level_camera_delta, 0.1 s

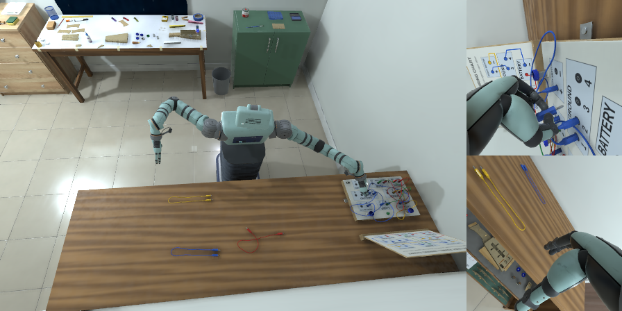R -383 1197 691, -15 99 0, 8 1 -100, 81, tips 13 -10 103, 18 89 104, 3 90 105. L 913 1308 524, 73 67 -9, 12 0 99, 2, tips 15 -27 91, 15 -46 92, 6 -38 52. Base. Camera 1389, 4 86 51, 100 -5 0

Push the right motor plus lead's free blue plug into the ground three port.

R500500500 L497514503499500500498t502489494i503510493m500500501 B500500500
